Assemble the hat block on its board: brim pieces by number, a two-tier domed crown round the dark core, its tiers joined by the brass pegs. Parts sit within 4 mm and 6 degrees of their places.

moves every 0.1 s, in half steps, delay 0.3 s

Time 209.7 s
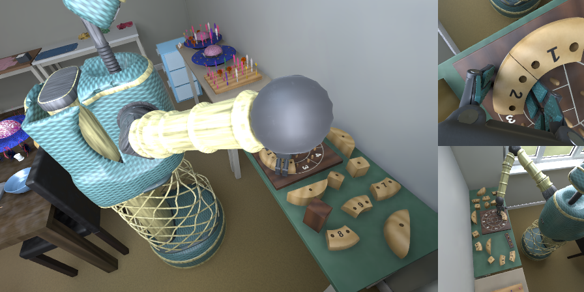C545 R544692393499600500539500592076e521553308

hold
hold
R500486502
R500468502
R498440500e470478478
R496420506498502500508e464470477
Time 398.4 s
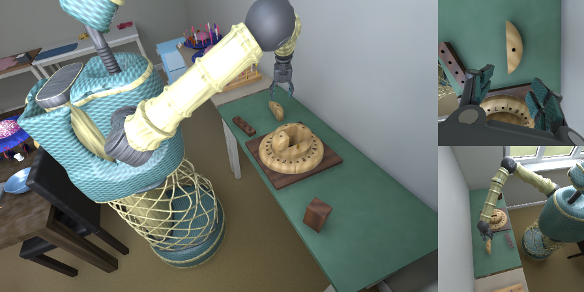C545 R559662484499600499600501491074e526544383

R501540520502488498500
R500522506502494498500
R500510500
R500504500
hold
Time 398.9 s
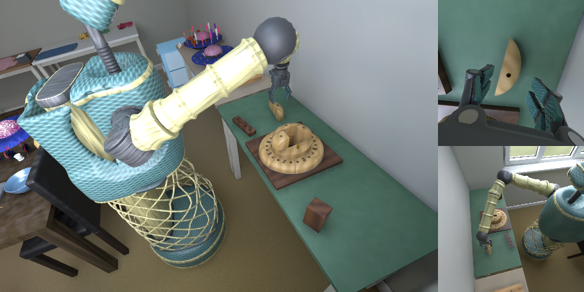C545 R560675497500600500598500518074e531559396

hold
R498500500
hold
R500502500
R498512502
R496524502
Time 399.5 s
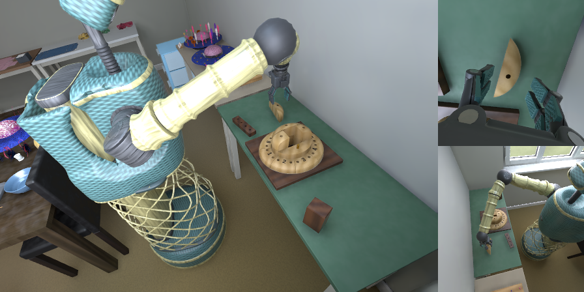C545 R560676497500600500598500518074e531560396

R496540502e507524510
R496550500e509530511
R498554500e509532513
R500550500e507528514
R498540500e505522512
